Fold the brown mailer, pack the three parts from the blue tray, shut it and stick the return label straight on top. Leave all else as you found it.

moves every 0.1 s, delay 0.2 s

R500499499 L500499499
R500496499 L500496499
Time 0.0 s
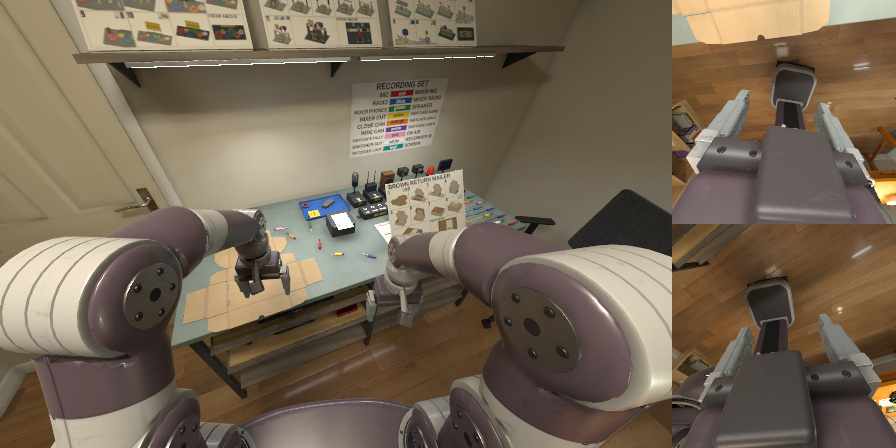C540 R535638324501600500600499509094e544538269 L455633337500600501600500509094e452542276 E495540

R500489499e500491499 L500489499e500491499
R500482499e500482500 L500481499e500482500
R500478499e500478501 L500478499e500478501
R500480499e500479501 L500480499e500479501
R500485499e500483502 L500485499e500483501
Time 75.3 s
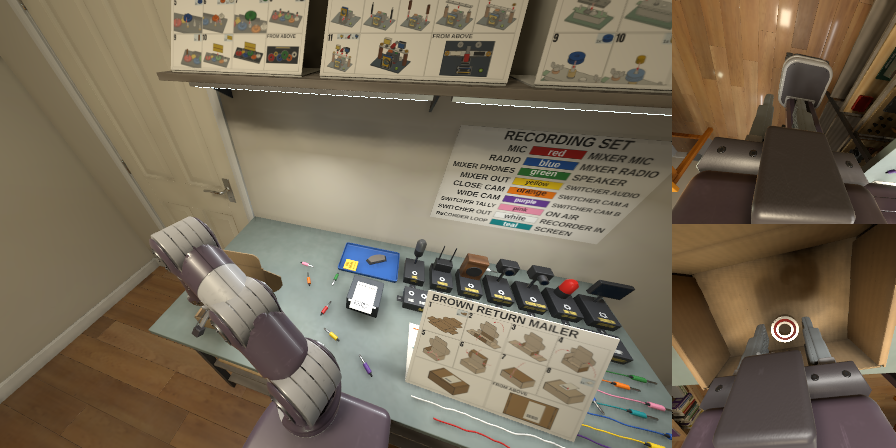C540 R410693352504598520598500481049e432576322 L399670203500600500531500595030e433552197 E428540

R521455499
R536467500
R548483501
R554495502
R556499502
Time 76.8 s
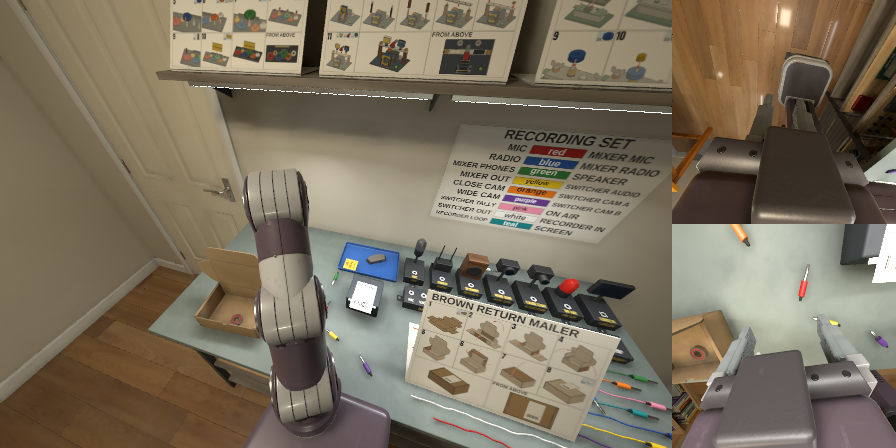C540 R482672355504598520598501478089e482549321 L399669203500600500531500595030e432551197 E428540

R555500501e534501502
R555499501500502499500
R546499502
R530500504
R519500505
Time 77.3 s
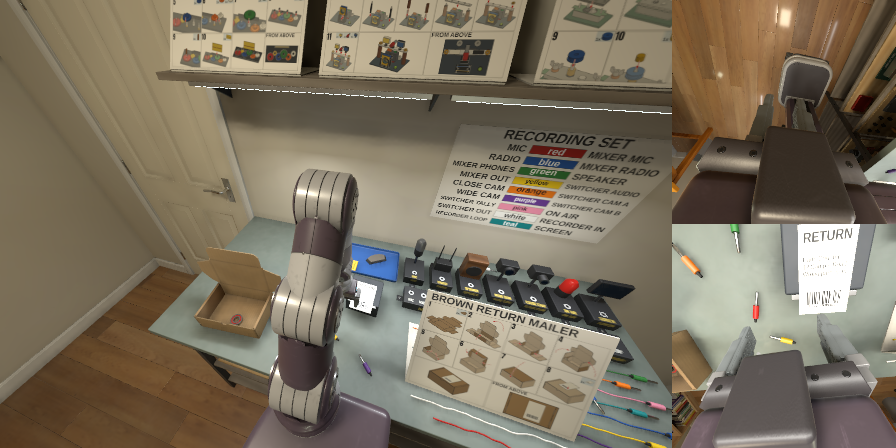C540 R507672356504598520597501477089e497550321 L399669203500600500531500595030e432551197 E428540

R515499505
R515498506e509503500 Le500500500
R515498506
R517498507500501500500
R514499525
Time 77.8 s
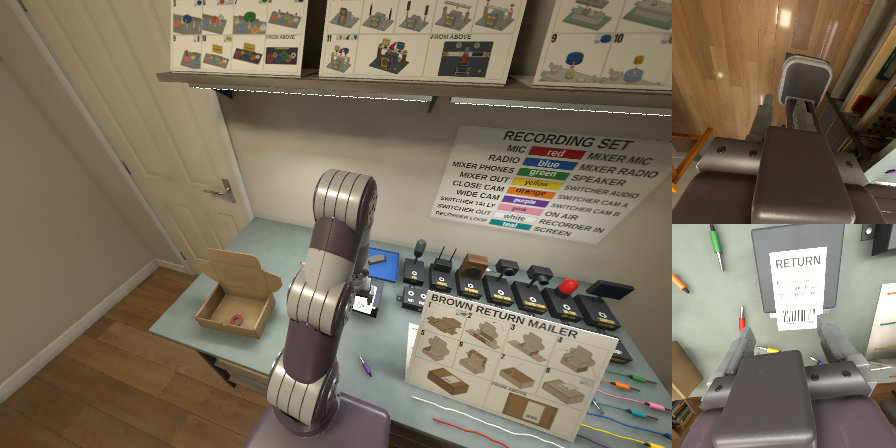C540 R517673358504598520597500477089e504551324 L399670203500600500530500595030e431551197 E428540

R507504543
R501506552
R496505555501501500500
R493504554
R493504554501501500500
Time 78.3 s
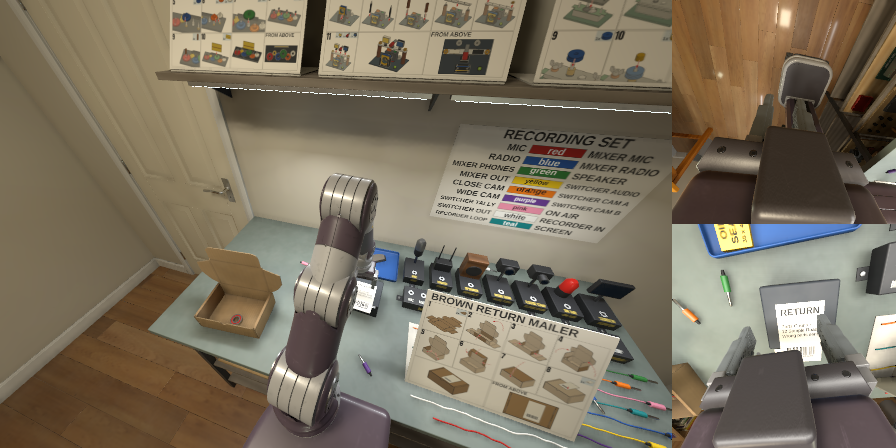C540 R522674377505598519597500475089e506557331 L399669203500600500531500595030e432551197 E428540

R493504554501501500500
R493505554
R493507548
R494509540
R495512527502501500500
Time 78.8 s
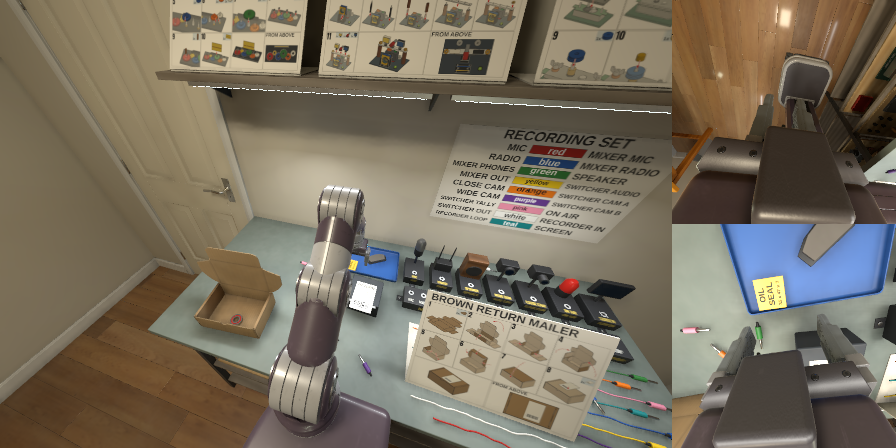C540 R519677405506598519596499473089e503570345 L399669203500600500531500595030e432551197 E428540

R497514516
R498509507
R499503501
hold
hold
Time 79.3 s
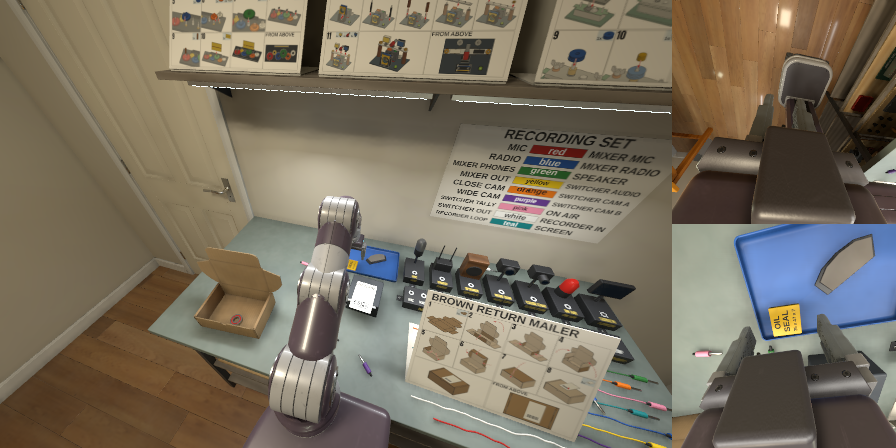C540 R517683416506598520596499472089e502582352 L399669203500600500530500595030e432551197 E428540

R500506499500501500477
R500513499
R500518498500501500500
R500518498500501500500
R501514498
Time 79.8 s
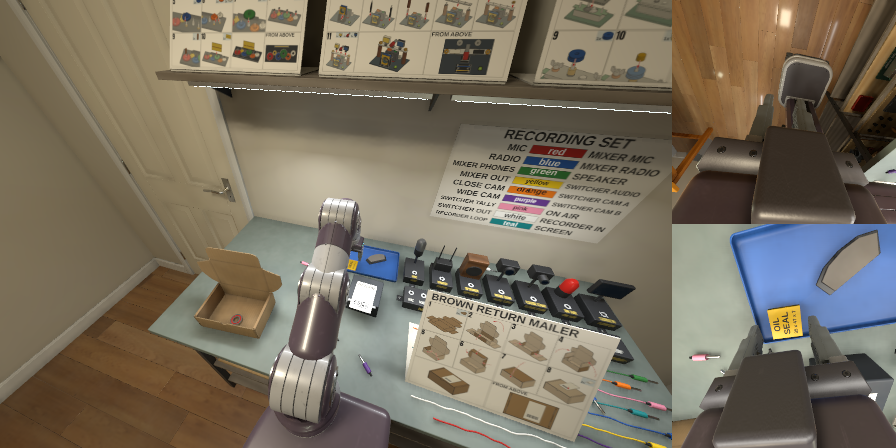C540 R517687416506598520596500471066e502583353 L399669203500600500531500595030e432551197 E428540

R501511498500501500500
R500510498
R500511499
R500512499
R500511499
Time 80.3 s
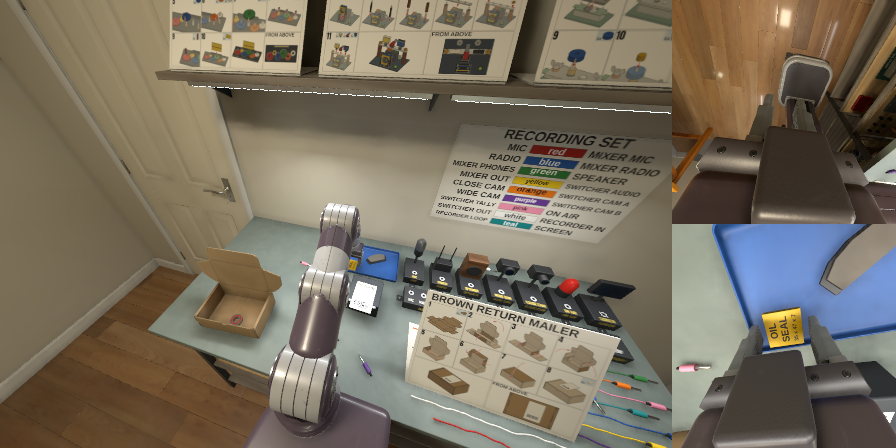C540 R517694415507598519595500470066e503589355 L399669203500600500531500595030e432551197 E428540

R500506499
hold
hold
R500498499501500500460
R500499499501500500460
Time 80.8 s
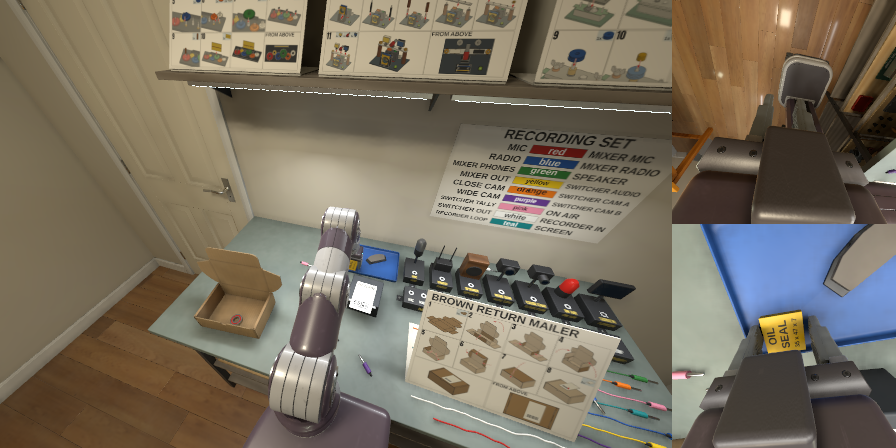C540 R518698415507598519595500470066e503592356 L399669203500600500531500595030e432551197 E428540

R500499499500500500460
R499499499500500500490
R499499499500500500490
R500499499500500500490
hold
hold
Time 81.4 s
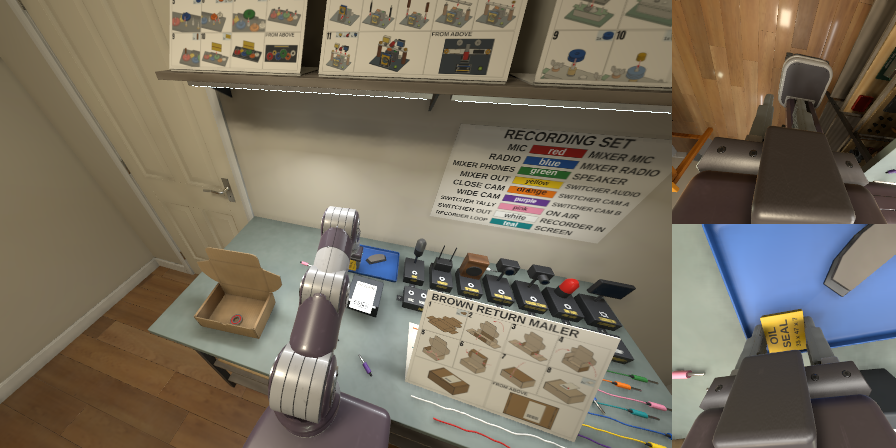C540 R517698415506598520595500470054e503592356 L399669203500600500531500595030e432551197 E428540

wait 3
R500487499
R499474499
R497460496
R494454491
R484460479497500501500
R474472466495499502500
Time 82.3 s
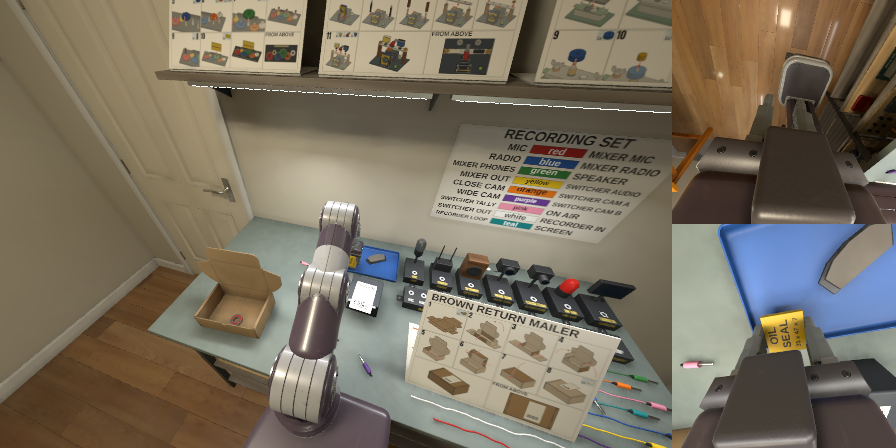C541 R517689415507598521595500470054e502584353 L399669203500600500531500595030e432551196 E428540

R467484457494499502500
R464493453493499502500
R464497452493498502500
R464497452492498503500
R464496452492499503500
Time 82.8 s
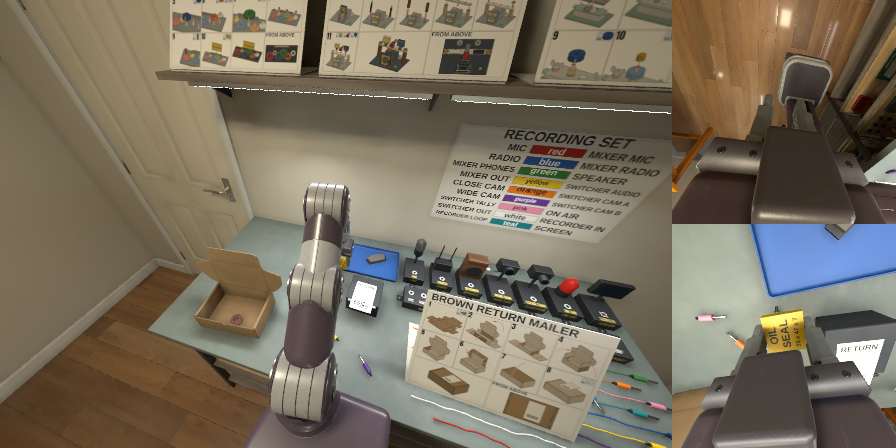C540 R502676396504599513596500471054e493565342 L399669203500600500530500595030e432551197 E428540

R464497452492499502500
R464497452495498501500
R464497452
R464496453499499501500
R465496454499498501500
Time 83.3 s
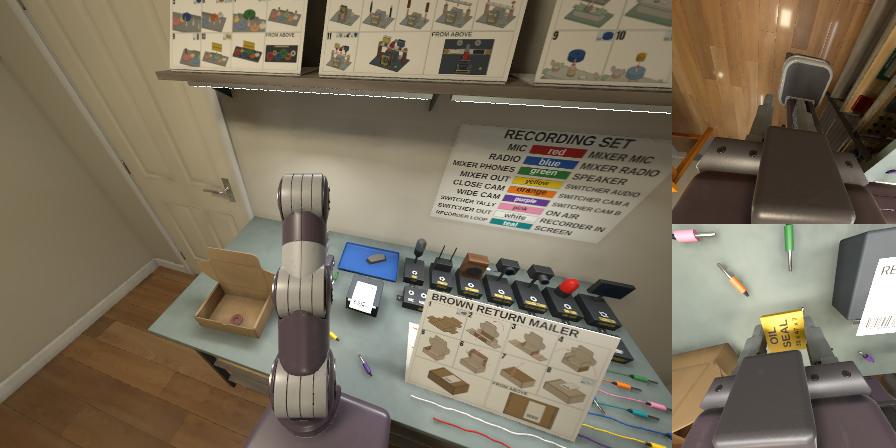C540 R485675374502600503596499474054e485558335 L399669203500600500530500595030e432551197 E428540

R465497453
R464497455499499501500
R459497461499499501500
R454497471499498501500
R449499489499498501500
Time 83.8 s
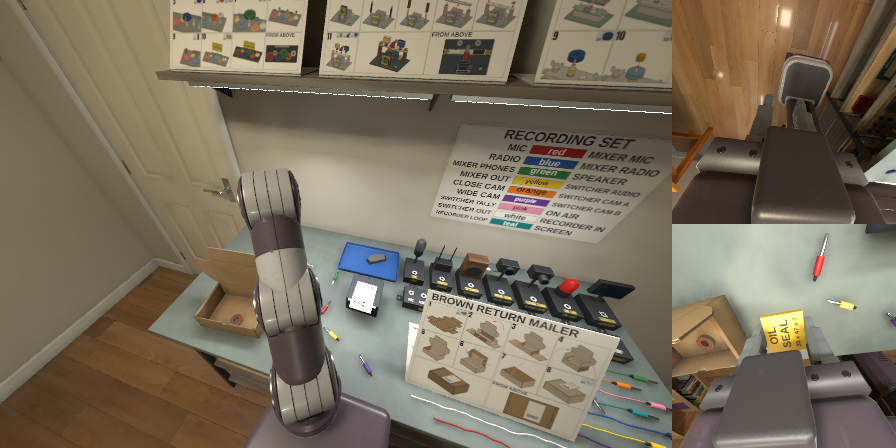C540 R466673350501600503597500476054e473551324 L399669203500600500530500595030e432551197 E428540

R447500506500498501500
R446500517502498500500
R446500521505499500500
R446500522507499500500
R447499522507498500500
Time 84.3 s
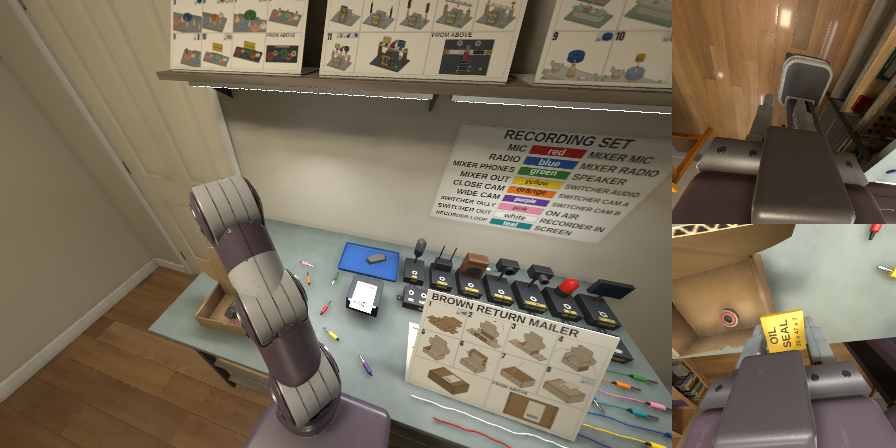C540 R439673347502600504598499479054e458553319 L399669203500600500531500595030e432551197 E428540

R447499522507498500500
R448501522507499500500
R451510521506500500500
R457521518505500500500
R472535511
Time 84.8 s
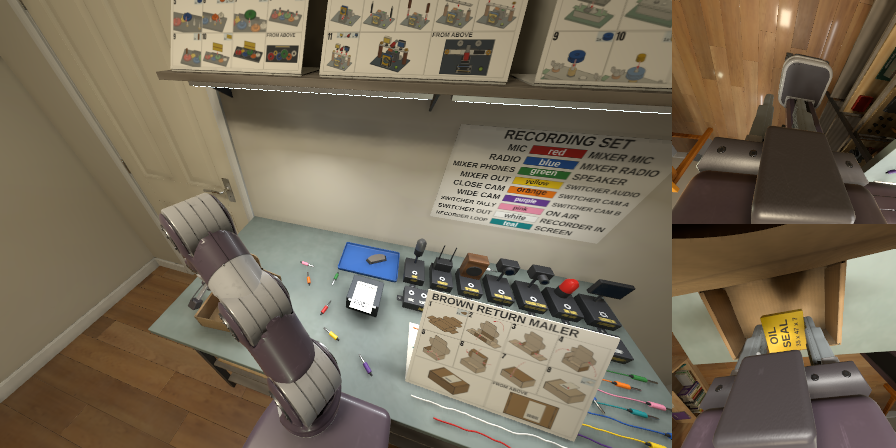C540 R411673359504599516598499480054e443563320 L399669203500600500531500595030e432551197 E428540

R488544505
R497542501
R500534500
R501525499
R501517499
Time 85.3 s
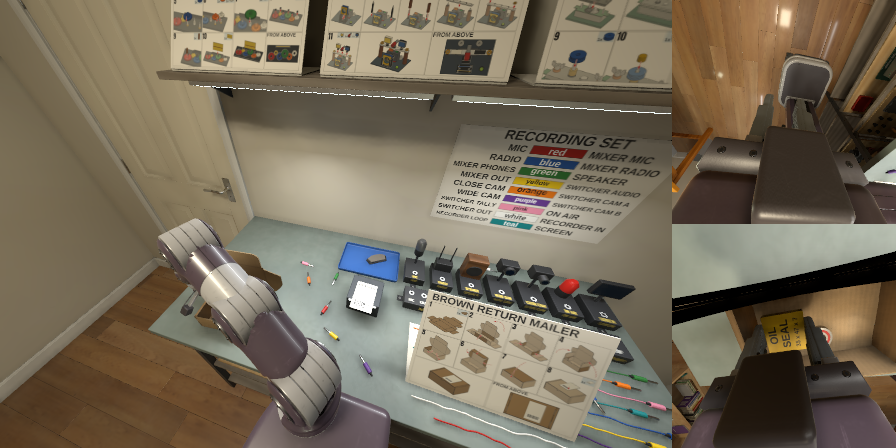C540 R399691364505598520598499480054e431580325 L400669203500600500531500595030e433551197 E428540

R501508499
R501502499
hold
hold
R501500499500500500510
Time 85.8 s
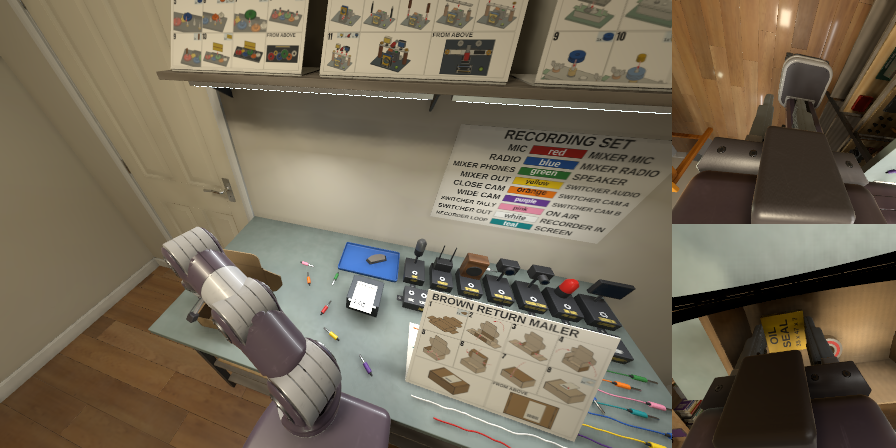C540 R399698364504598520598500480054e429586327 L399669203500600500531500595030e433551197 E428540

R501500499500500500509
hold
hold
R500492500
R500481500
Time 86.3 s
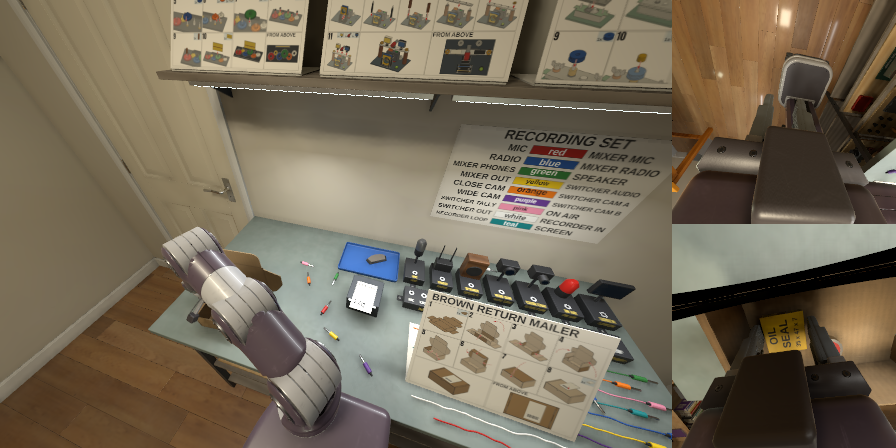C540 R399699364504598520598500480063e429586327 L399669203500600500531500595030e433551197 E428540

R501468499
R502457498
R508452498
R521454496
R536465494
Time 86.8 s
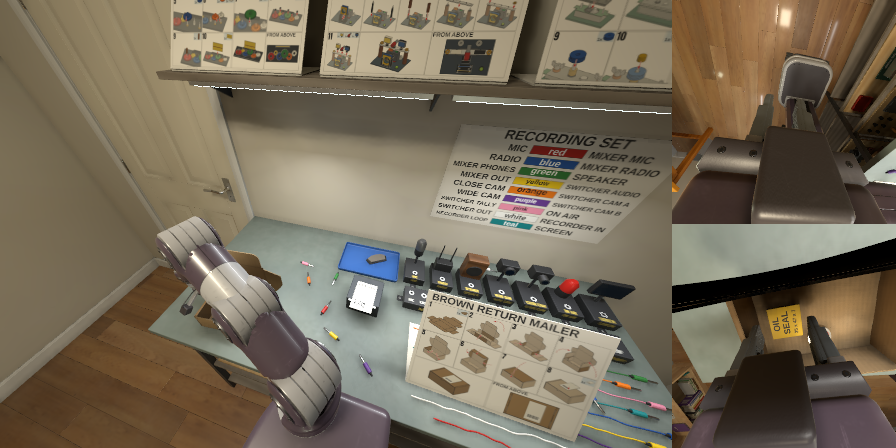C540 R399684364503598521598501481063e433577324 L400669203500600500531500595030e433551197 E428540

R548482492
R555494490
R557498490
R557499490
R557500489
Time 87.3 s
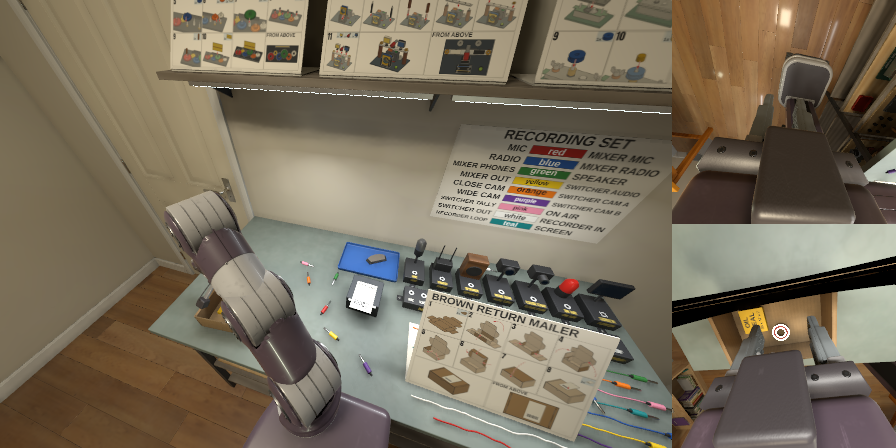C540 R421672361503598521598501481063e446560320 L399669203500600500531500595030e432551197 E428540

R558499489
R558499489
R557499489500500499508
R557500489
R556500489
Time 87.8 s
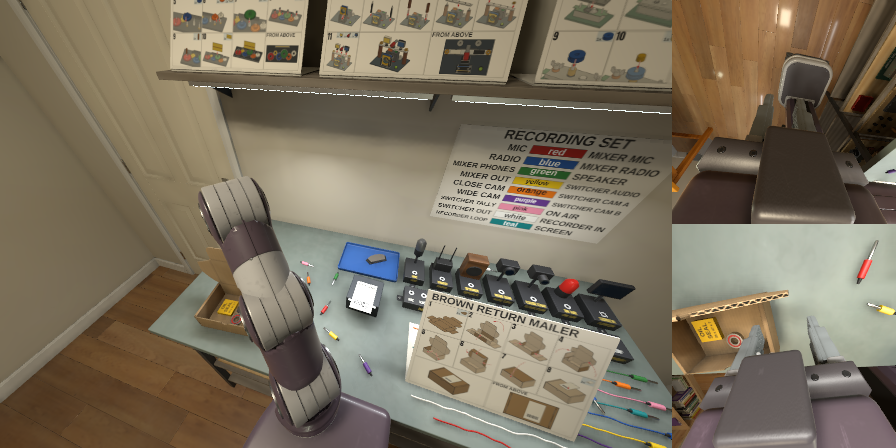C540 R450672356503598520598501481063e462553320 L399669203500600500531500595030e432551197 E428540

R556499489
R557499490500504498500
R557500494500510497500
R555501504500514496500
R551501519500516495500e520503519 Le501500500
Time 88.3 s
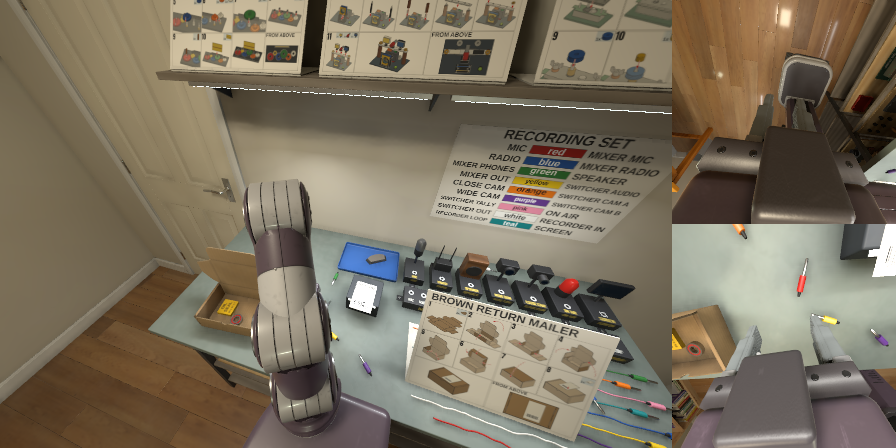C540 R480672352504598521597500478071e480551316 L399669203500600500531500595030e432551197 E428540

R545502532501516494500
R539502542502515494500
R536502546502515495500
R535501547502515495500
R535501547503515495500
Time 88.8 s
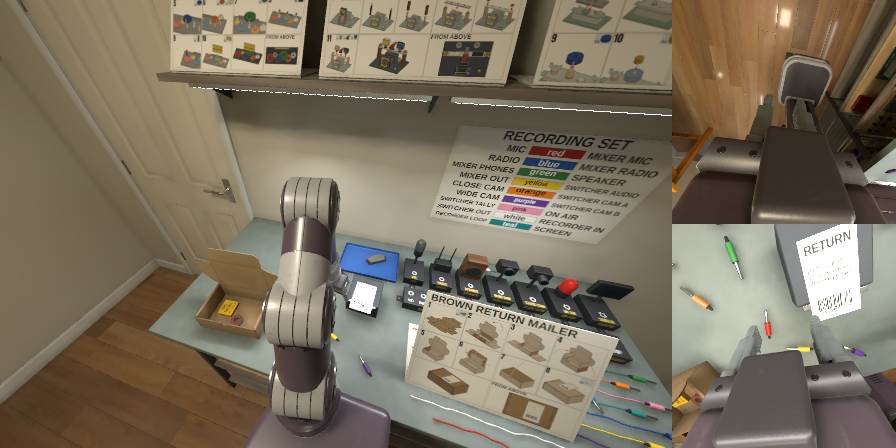C540 R506675368518597519586494450071e492556329 L399670203500600500531500595030e432552197 E428540

R535500546504515495500
R535500546504515495500
R535501547505515495500
R535501547505515495500
R535501547506514495500
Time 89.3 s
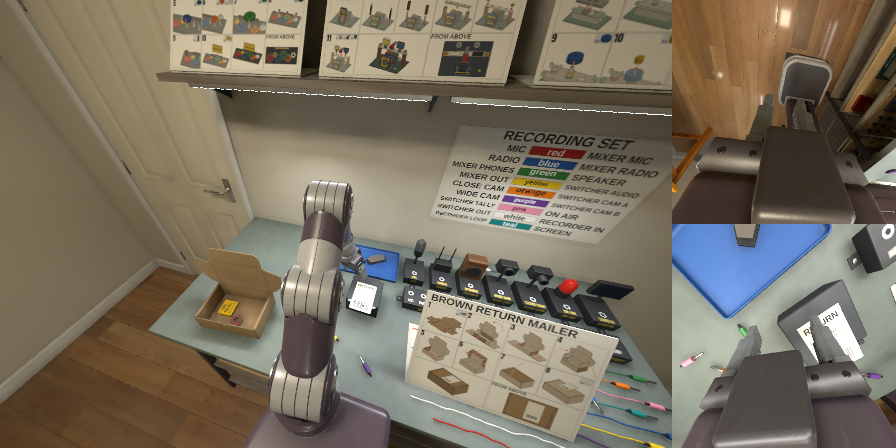C540 R524676393530594516568491428071e498567342 L399670203500600500531500595030e432552197 E428540

R535502546506514495500
R535502546506514495500
R532503543506514494500
R529505539507514494500
R523508529508513495500
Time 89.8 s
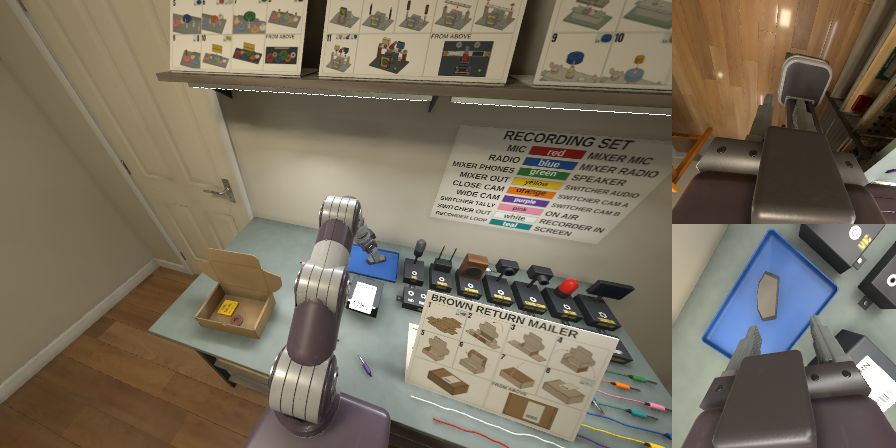C540 R540677414540590515549493413071e503581351 L399670203500600500531500595030e432552197 E428540

R516513518508513495500
R509512509506510495500
hold
R500500501502501499500
hold
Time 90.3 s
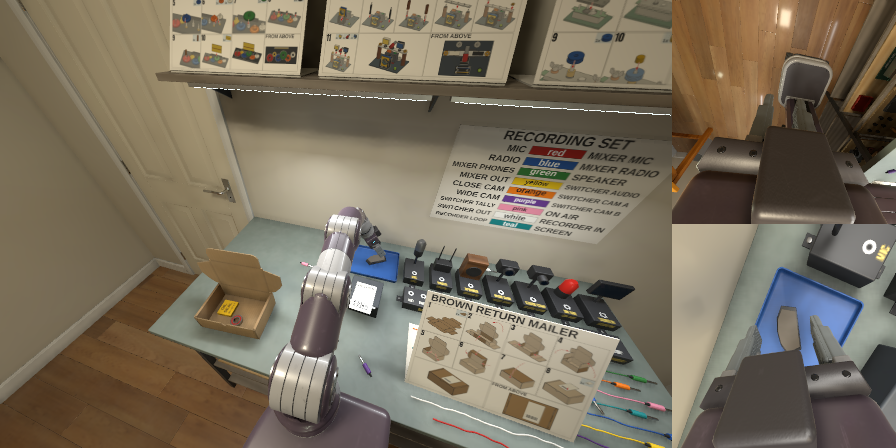C540 R549683425550585514529499404071e505600358 L399670203500600500531500595030e432552196 E428540

hold
R501506498500500500482 Le506503499
R501513498500501500500
R501518498
R501517499
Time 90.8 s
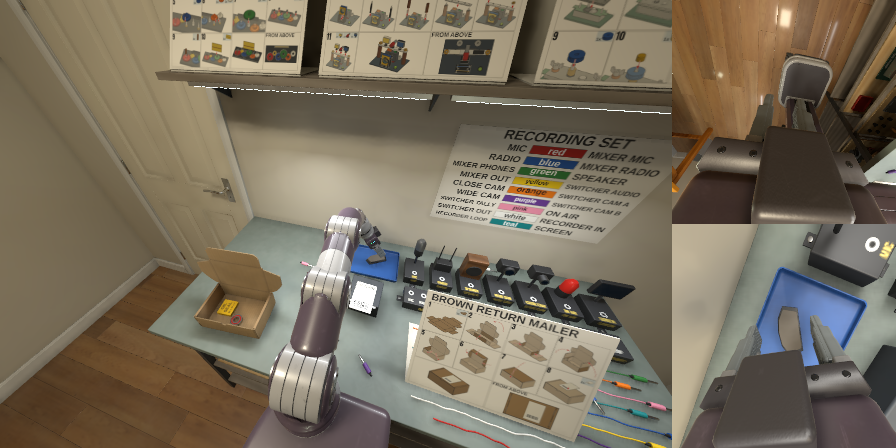C540 R549684426551585515528500404058e505600358 L399669203500600500531500595030e433551197 E428540

R501515498
R500511498500501500500
R500510498
R500511499
R500512499
